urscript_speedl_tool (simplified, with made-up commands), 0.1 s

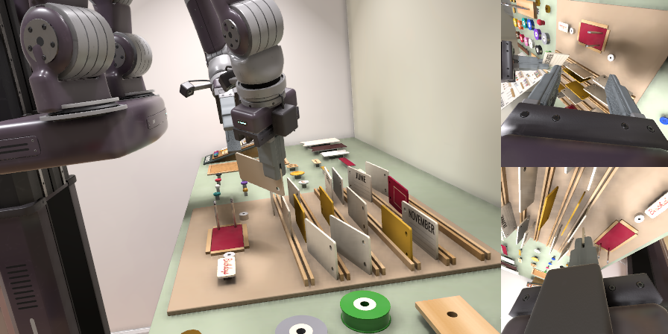R 19 153 603, 4 94 34, -70 27 -66, 2. L -53 122 790, 4 70 -71, -4 71 70, 70. Base. Camera 292, -3 23 97, 99 12 0

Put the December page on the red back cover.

right: speedl(in_tool([-0.079, -0.052, 0.035, 0.22, -0.16, -0.68]), a=5)
right: rq_move(255)
left: speedl(in_tool([0.000, 0.000, 0.000, 0.00, 0.00, 0.00]), a=5)
left: rq_move(65)
set_base([0.000, 0.000, 0.00])
